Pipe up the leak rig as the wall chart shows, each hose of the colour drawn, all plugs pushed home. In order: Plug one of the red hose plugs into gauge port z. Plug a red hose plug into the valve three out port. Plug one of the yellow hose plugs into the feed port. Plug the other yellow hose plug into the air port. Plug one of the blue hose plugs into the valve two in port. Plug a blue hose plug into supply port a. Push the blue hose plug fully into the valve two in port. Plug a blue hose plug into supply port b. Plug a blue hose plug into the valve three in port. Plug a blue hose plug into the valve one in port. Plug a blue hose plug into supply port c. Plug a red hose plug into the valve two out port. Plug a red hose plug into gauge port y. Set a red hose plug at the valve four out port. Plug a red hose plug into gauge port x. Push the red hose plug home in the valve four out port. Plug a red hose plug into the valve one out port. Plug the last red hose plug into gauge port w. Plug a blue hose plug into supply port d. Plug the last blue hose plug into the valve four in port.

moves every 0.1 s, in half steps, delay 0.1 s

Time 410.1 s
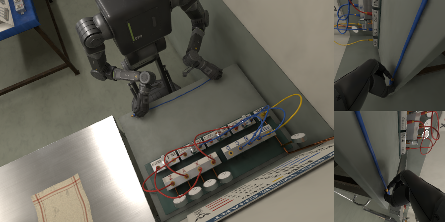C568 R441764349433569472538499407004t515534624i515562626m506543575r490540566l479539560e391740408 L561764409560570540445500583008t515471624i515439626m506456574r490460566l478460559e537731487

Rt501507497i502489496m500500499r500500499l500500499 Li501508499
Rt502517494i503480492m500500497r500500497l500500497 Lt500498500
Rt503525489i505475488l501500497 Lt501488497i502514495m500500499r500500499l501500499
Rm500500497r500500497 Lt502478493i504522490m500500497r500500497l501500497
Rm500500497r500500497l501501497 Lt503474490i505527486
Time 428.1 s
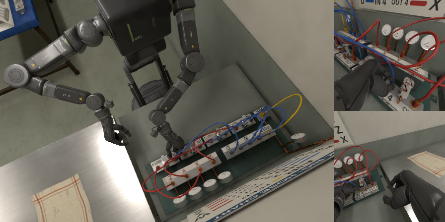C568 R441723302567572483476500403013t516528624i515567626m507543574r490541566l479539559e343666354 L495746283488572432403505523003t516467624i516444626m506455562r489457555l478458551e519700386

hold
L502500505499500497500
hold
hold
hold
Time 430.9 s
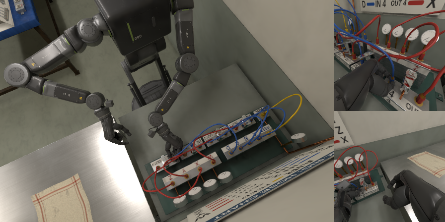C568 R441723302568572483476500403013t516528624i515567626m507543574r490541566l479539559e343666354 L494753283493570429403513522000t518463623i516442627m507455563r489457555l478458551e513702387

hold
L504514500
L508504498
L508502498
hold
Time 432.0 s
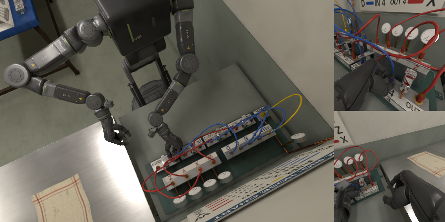C568 R441723302567572483476500403013t516528624i515567626m507543574r490541566l479539559e343666354 L494753283492571430403512523002t519464622i515439627m507455563r489457555l478458551e514702387

L507478520t500501500i500498500
L508460539t499504500i499494499m500500502r500501501l500501501
L508446555t498509502i499494499m500499504r501503503
L506456567t497507502i499496499m500500505r500501505l500501504
L503474577i500499499m500502507r500501504l502502505e555508521
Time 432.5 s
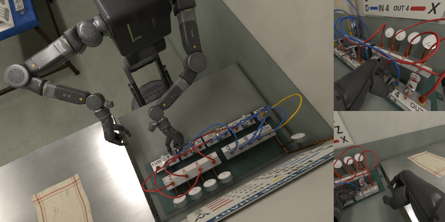C568 R441723302567572483476500403013t516528624i515567626m507543574r490541566l479539559e343666354 L495746290493571430403512522009t518468623i515433626m507455565r490458557l477459551e525702389

L506482591i500501499r500501507l501501506e558510528
L515482600r500501505l501500503e565512536
L536484600501500503500t499500500i500501500m500500502r500500504l500500503e573512546
L549488592503500504500m500500502r500500502e576508549
L538492558
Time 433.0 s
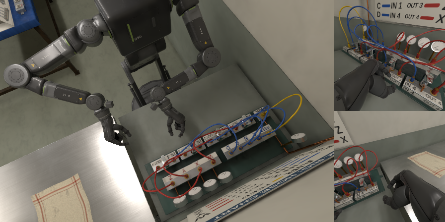C568 R441723302568572483476500403013t516528624i515567626m507543574r490541566l479539559e343666354 L500740316492571431403511522013t515472624i515433625m507457572r490460565l478461558e546705401

Lm499499502
Ll501500501
hold
hold
hold
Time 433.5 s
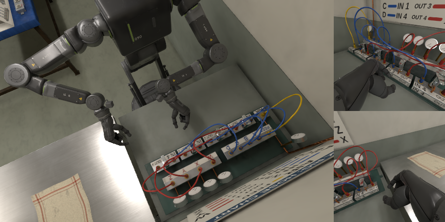C568 R441723302567572483476500403013t516528624i515567626m507543574r490541566l479539559e343666355 L503739320491572431403510523013t515472624i515433625m506456574r490460566l479461560e548705402

hold
L503500502
hold
hold
hold
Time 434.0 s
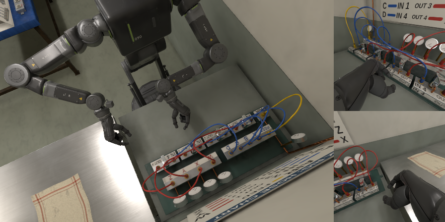C568 R441723302567572483476500403013t516528624i515567626m507543574r490541566l479539559e343666354 L503740320491572431403510523013t515472624i515433625m506456574r490460566l479461560e548705402

Le495516509
Le484544525
L501498503e473564540
Le463570546
L501498503497500501500e456568546
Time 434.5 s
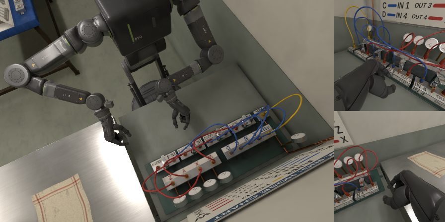C568 R441723302567572483476500403013t516528624i515567626m507543574r490541566l479539559e343666354 L503740320491572431403510523013t515472624i515433625m506456574r490460566l479461560e545713407

Le449564547
L502498501e441558545
Le433554543
Le428550542
Le422542541
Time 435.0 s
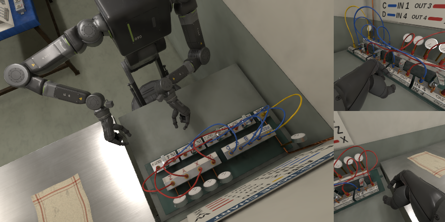C568 R441723302567572483476500403013t516528624i515567626m507543574r490541566l479539559e343666354 L503740320491572431403509523013t515472624i515433625m506456574r490460566l479461560e531729419

Le419534537
Le441522524
L503500502
hold
hold
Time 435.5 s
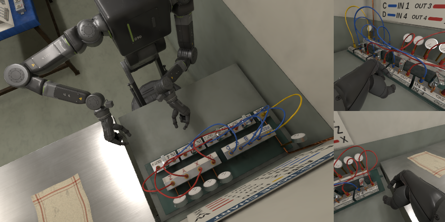C568 R441723302567572483476500403013t516528624i515567626m507543574r490541566l479539559e343666354 L503740321491572431403510523013t515472624i515433625m506456574r490460566l479461560e516736426

L500498500500500500500
L507496508
L535494536501500503500
L568494563502500505500
L582492578502502505500e567508572
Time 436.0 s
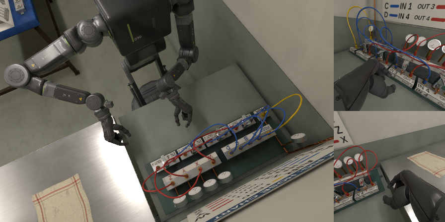C568 R441723302568572483476500403013t516528624i515567626m507543574r490541566l479539559e343666354 L508739325490572431403509523013t515472624i515433625m506456574r490460566l479461560e518737429

L584490579502502505500e579498572
L582492578502500505500e577492575
L581494577502500505500e567490581
L582492575502500505500e564484586
L580490574502502505500e563476588
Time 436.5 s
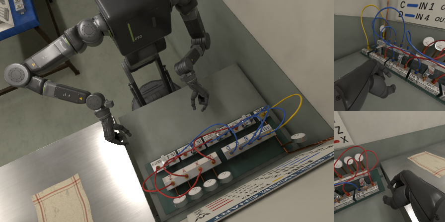C568 R441723302567572483476500403013t516528624i515567626m507543574r490541566l479539559e343666354 L529737346486572432403504524013t515472624i515433625m506456574r490460566l479461560e536737449

L574490569e557470582
L560494557501500503500e546470569
L540496536501500503500
L519498515501500503500
hold
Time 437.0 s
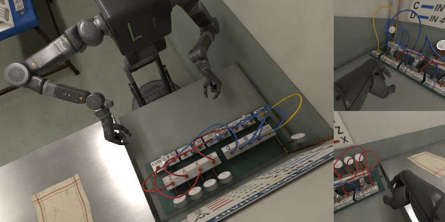C568 R441723302567572483476500403013t516528624i515567626m507543574r490541566l479539559e343666355 L543735360483572433403500525013t515472624i515433625m506456574r490460566l479461560e549730468

hold
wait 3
L502500501
hold
L501502498
hold
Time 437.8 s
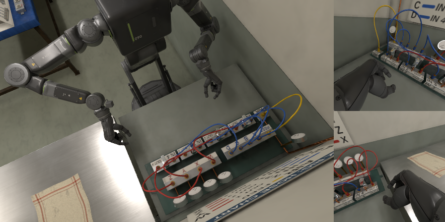C568 R441723302567572483476500403013t516528624i515567626m507543574r490541566l479539559e343666355 L543736360483572433403500524013t515472624i515433625m506456574r490460566l479461560e550730469

L503500499
hold
hold
hold
hold
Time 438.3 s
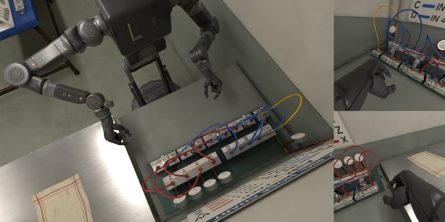C568 R441723302567572483476500403013t516528624i515567626m507543574r490541566l479539559e343666355 L544736360483572433403500524013t515472624i515433625m506456574r490460566l479461560e550730469

hold
hold
hold
hold
hold
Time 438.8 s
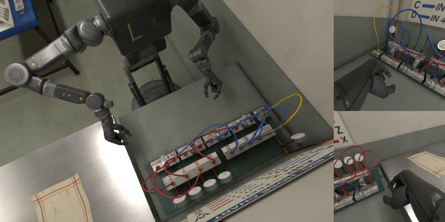C568 R441723302567572483476500403013t516528624i515567626m507543574r490541566l479539559e343666355 L544736360483572433403500524013t515472624i515433625m506456574r490460566l479461560e550730469

done
